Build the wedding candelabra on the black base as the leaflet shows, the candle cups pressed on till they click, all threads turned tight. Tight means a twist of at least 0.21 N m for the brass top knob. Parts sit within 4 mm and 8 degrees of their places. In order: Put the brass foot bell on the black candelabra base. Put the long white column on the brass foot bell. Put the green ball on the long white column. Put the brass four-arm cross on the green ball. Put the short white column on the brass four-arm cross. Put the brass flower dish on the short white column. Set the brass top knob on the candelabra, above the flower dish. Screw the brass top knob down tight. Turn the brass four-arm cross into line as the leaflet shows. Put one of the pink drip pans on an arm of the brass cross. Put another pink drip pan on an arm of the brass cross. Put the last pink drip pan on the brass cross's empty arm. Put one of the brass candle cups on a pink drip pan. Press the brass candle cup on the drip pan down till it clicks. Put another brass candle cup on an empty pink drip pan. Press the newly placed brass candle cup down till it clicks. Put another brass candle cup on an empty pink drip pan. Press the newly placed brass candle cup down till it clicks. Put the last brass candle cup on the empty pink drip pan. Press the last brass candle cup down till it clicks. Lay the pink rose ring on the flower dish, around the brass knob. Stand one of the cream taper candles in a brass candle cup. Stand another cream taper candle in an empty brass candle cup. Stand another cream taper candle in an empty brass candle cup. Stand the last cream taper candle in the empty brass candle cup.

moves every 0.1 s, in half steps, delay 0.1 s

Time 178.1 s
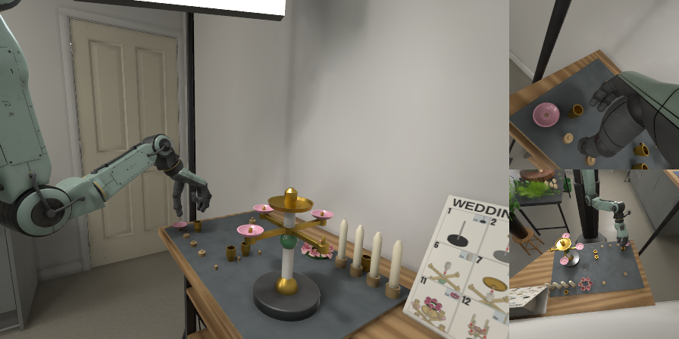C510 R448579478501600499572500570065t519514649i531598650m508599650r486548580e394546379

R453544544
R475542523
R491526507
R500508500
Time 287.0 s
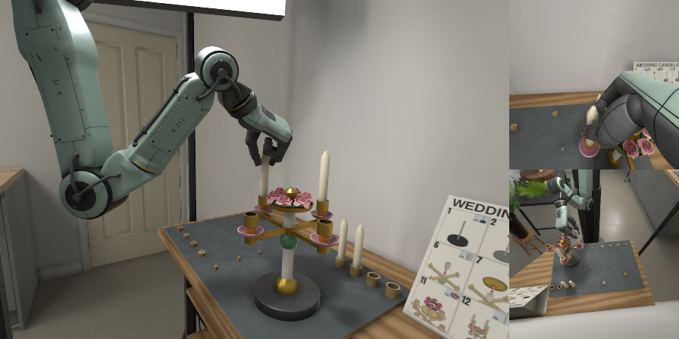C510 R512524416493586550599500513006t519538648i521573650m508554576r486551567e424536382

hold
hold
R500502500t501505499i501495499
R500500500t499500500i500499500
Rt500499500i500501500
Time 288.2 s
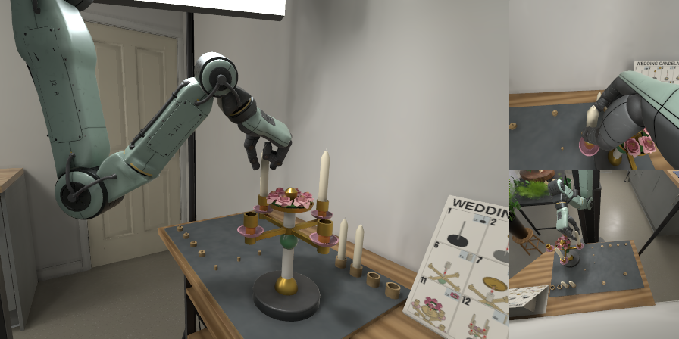C510 R512526416494586550599500513015t519533649i520579650m508554577r486551569e422536382

Rm500499508r500499507
Rm499500506
R501494492m499500506r500499504
R505484473
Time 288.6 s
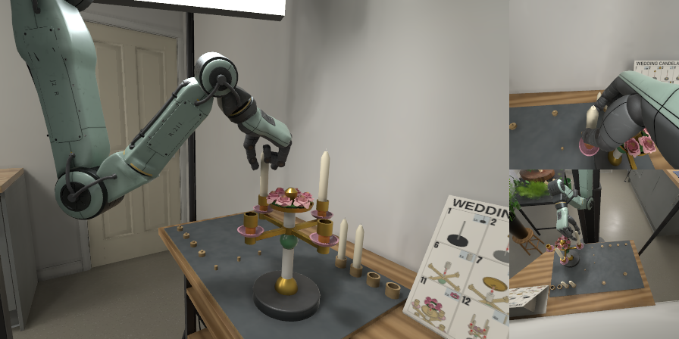C510 R512526416494586550599500513016t519532649i520581650m508552586r487548578e422536382

R513476456t500497500i500502499m500500502r500500501
R525472442i499503499
R544474436500498500500
R564482433500496500500
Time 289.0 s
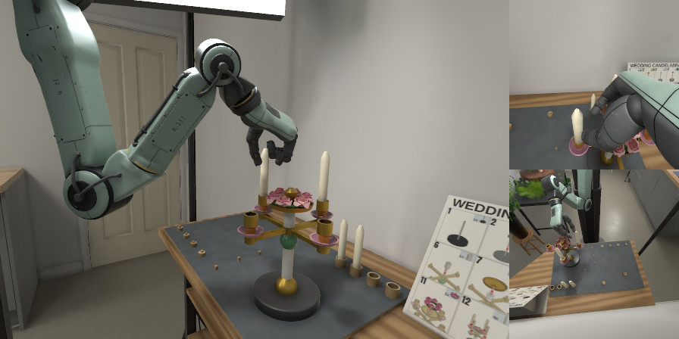C510 R514521407494586550599500513019t519530649i520582650m508552589r487548580e429535379

R579494441500496500500
R587508459498496500500
R590526478498494500500
R587544499500492498500
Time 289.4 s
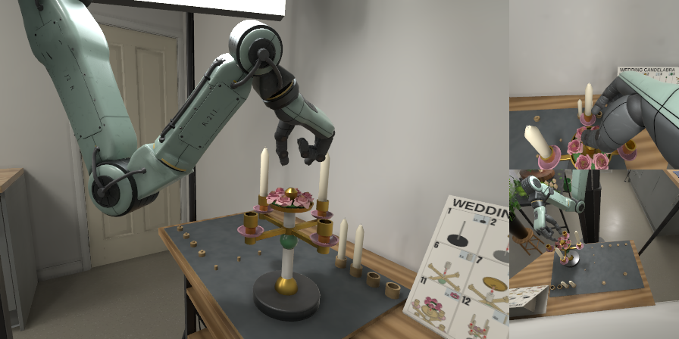C510 R531520394492586550599500517020t519529649i520584650m508552589r487548580e445531373

R584556513500492498500
R581560520498494498500
R581560522498494498500
R581560522500492498500
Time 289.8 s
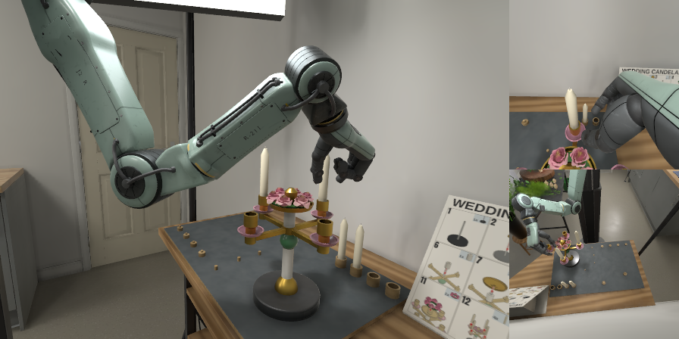C510 R549530396488586549597501523020t519529649i520584650m508552589r487548580e455526372

R579558522500492498500
R577558520498494496500
R573554519498494496500
R563550520500494498500
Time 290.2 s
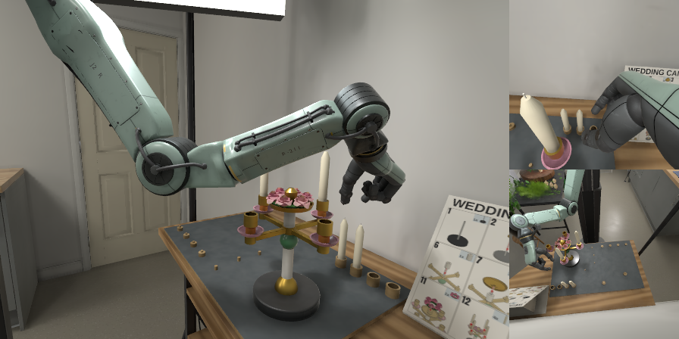C510 R567543400484586548595501530020t519529649i520584650m508552589r487548580e467520373

R557548519500494498500
R547548520498492496500
R533546524498488496500
R523546525500486498500
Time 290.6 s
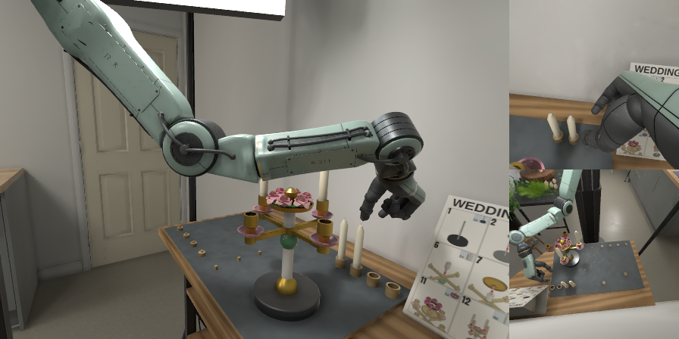C510 R580554403481586547593500536020t519529649i520584650m508552589r487548580e479511373

R519544524500488498500
R509542527498490498500
R498542531
R495530523500498500500
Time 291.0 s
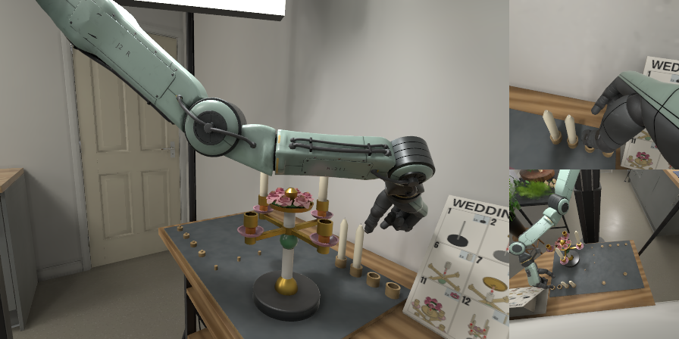C510 R584563408477586545589500545020t519529649i520584650m508552589r487548580e487502374

R495512509
hold
hold
R498502502
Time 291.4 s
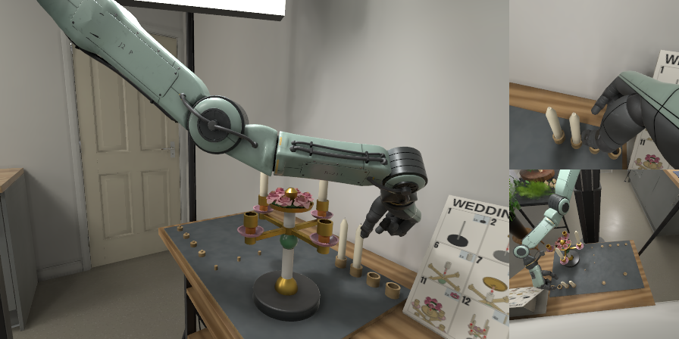C510 R583567411477586545589500546020t519529649i520584650m508552589r487548580e488502375

R495512511
R490524519498500498500
R485530526
R483532528
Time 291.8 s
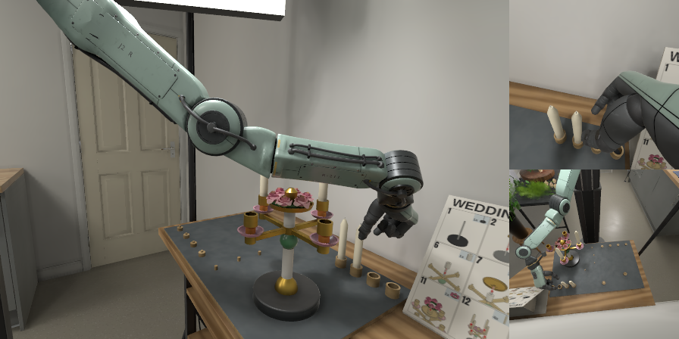C510 R582570413477587544589500546020t519529649i520584650m508552589r487548580e487503376

R487528526500502500500
R489526522t500502500
R494516513t500505500i500497500
R497506506t500505500
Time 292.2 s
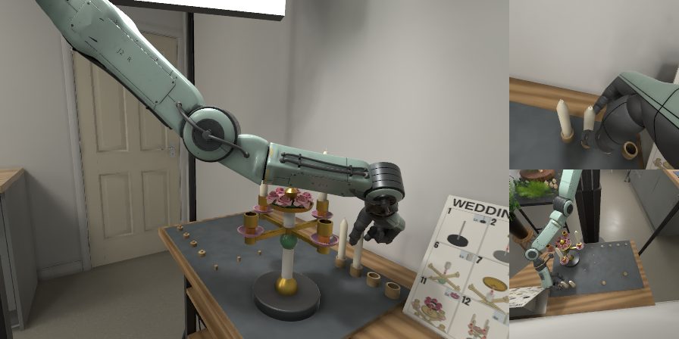C510 R579576419477587544589500546020t519529649i520584650m508552589r487548580e484506379

Rt500505500
R500500500t500504500i500497500
Rt500504500i500497500
Rt500503500i500497500
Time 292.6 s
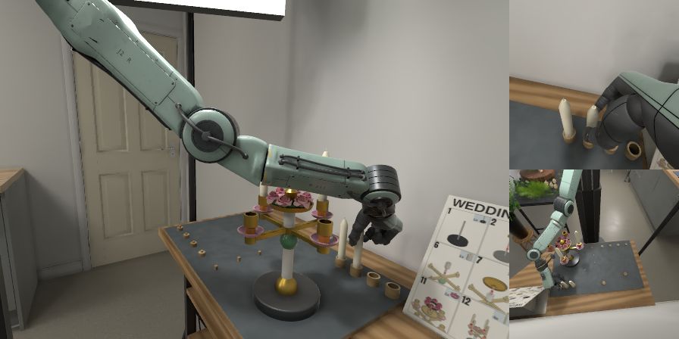C510 R579577420477587544589500546013t519535649i520581650m508552589r487548580e484507380

Rt500504500i500496500
hold
Rt500504500i500496500
Rt500499500i500499500
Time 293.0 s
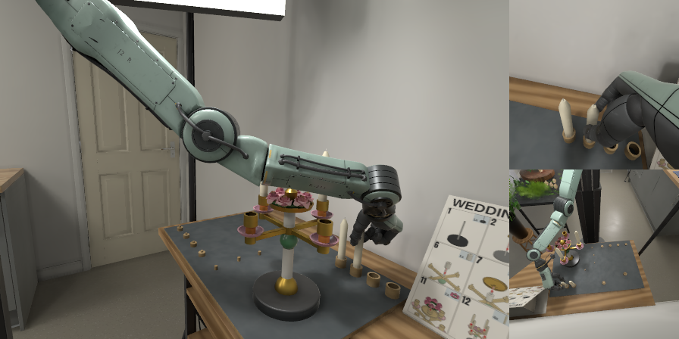C510 R579577420477587544589500546007t520539649i521577650m508552589r487548580e484506380

Rt500503499i500497499r500500499
Rt501507498i501494498m500500497r500500497
Rt501510497i501491498m500500496r500500496
Ri501492498
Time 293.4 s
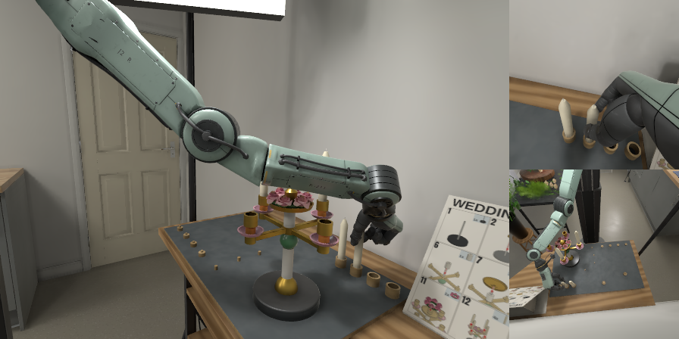C510 R579577420477587544589500546005t520540648i521576650m508552588r487548578e484506380

R500496500i501492498m500500496r500500497
R500478500i501491498m500500496r500500497
R498460498m500500496r500500497
R498446496m500500496r500501497
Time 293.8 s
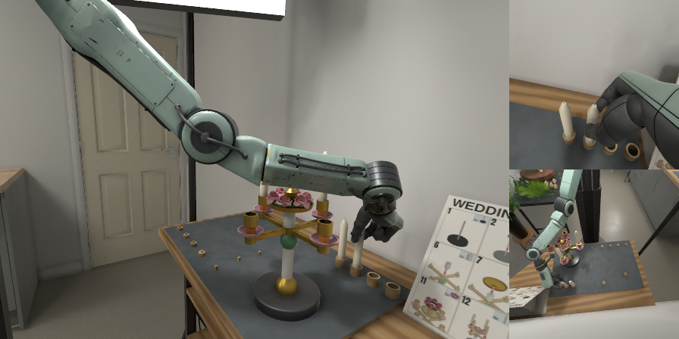C510 R579574420478587544589500546004t520541648i521576650m508552582r487548574e483507380

R497436490m500500496r500501497
R491428475502502500500
R485424458502506500500m500501497r500501497
R482418450500506502500
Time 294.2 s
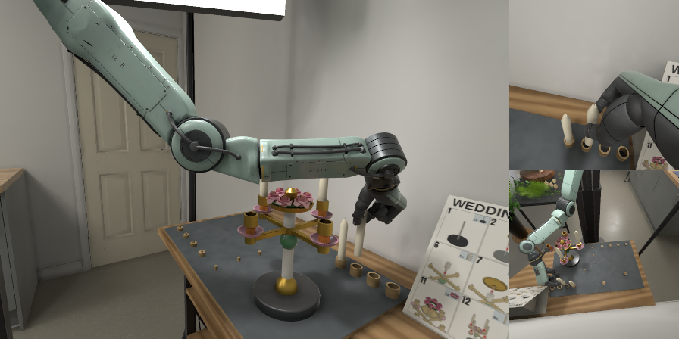C510 R577559416479587545590499544004t520541648i521575650m508552578r487549570e479511378

R479414446500506502500
R477416446500508502500t501509498m500501499r500502499
R475420447500508502500
R467420448500508502500
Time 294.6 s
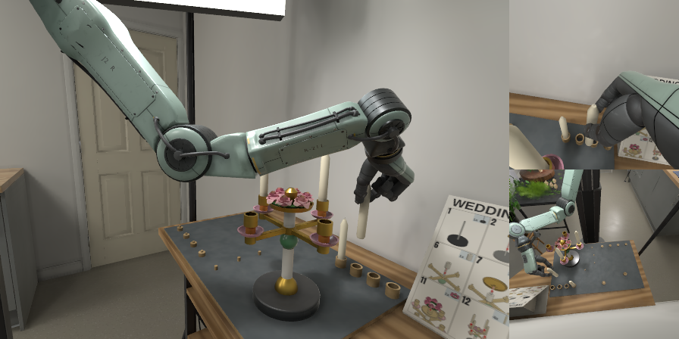C510 R572541404482587546593500538005t520540648i521575650m508554576r486551568e474515374

R457424447500512502500
R447434444500514502500
R438442441502514502500
R430458438502514502500
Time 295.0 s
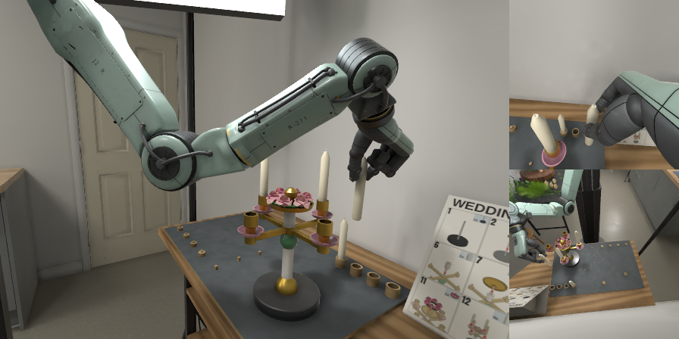C510 R563525392487587547596499528005t520541648i521575650m508554576r486552568e469518370

R427470435500514502500
R427478433500512502500
R429482436500512502500
R443486449500510502500
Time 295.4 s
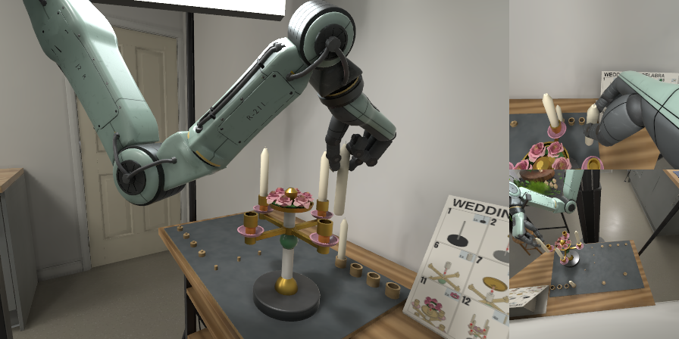C510 R547518378492587549598499517005t520541648i521575650m508554576r486552568e460523365

R459490463500506502500
R479496480500502502500
hold
hold
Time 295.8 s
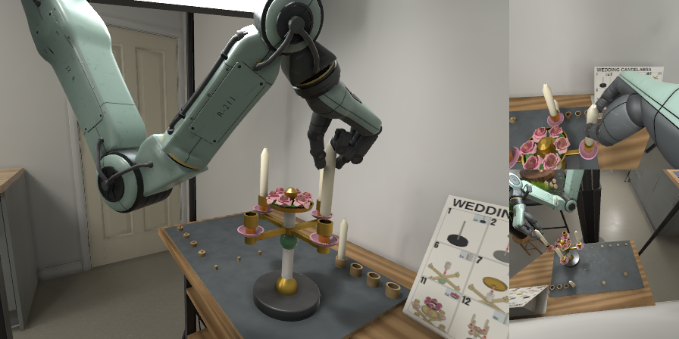C510 R539517371494587549599499512005t520541648i521575650m508554576r486552568e454525362

hold
R500512500
R500522500
R500528500
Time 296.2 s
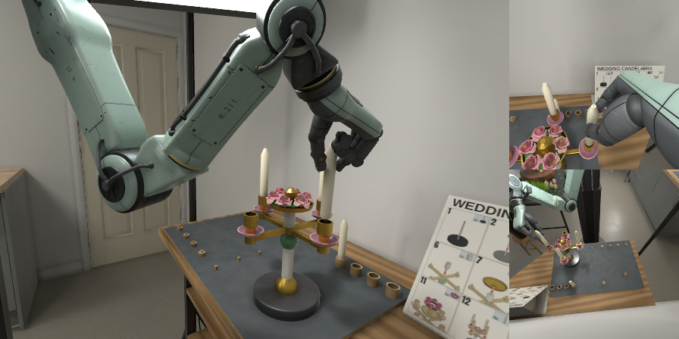C510 R539519371494587549599500513005t520541648i521575650m508554576r486552568e454525362

R500530500
R500528500
R500524500
R500514500
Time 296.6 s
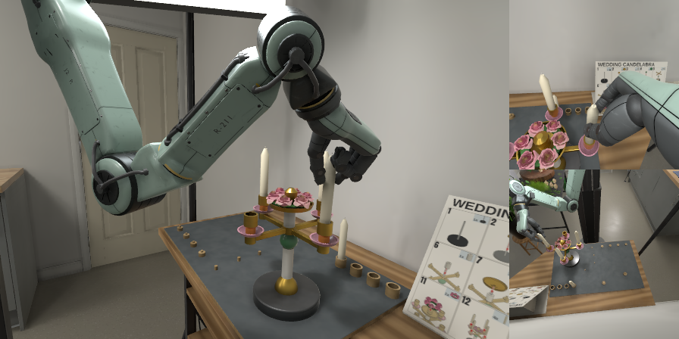C510 R540525371494587549599500513005t520541648i521575650m508554576r486552568e451527364

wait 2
Rt500504499i500496499
Rt501500500i500499500
R500498500t500499500i500501500
hold
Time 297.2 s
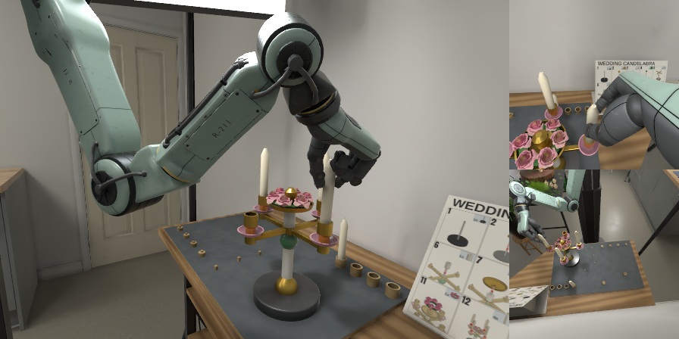C510 R540526371494587549599500513006t520540649i521576650m508554576r486552568e450528364

Rt500499500i500501500
Ri500501500
Rt500495500i499505500m500500501r500500501
Rt500493500m500501504r500498505
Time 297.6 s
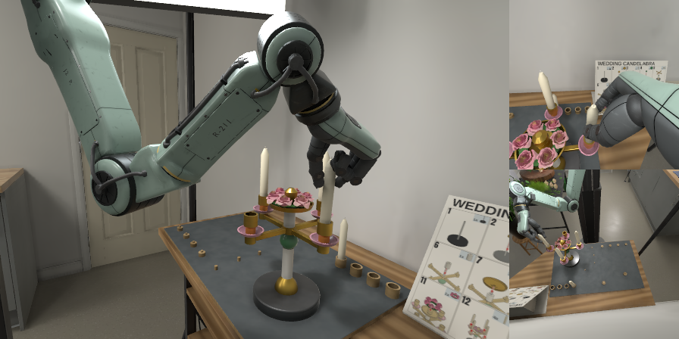C510 R540526371494587549599500513009t520538649i521578650m508554576r486552568e450528364

Rm500498508r500497508
Ri500499500m500498509r500497508
Ri500499500m500499507r500499506
Rm500501504r500500504
